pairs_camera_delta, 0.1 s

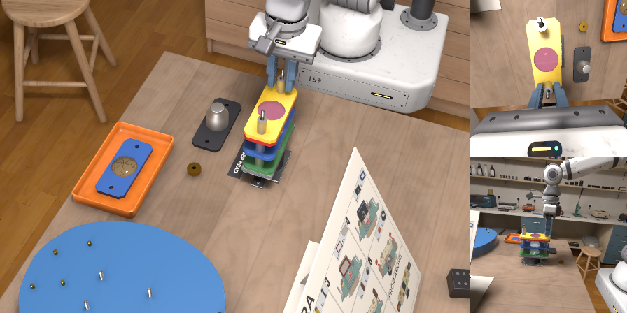R 80 -131 1218, -1 65 76, -94 -28 22, 22. Camera 1011, 2 -64 -76

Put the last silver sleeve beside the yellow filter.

position x=+0 y=+0 z=+0 rotation rx=+0.0 ry=+0.1 rz=-0.1 grip=+10
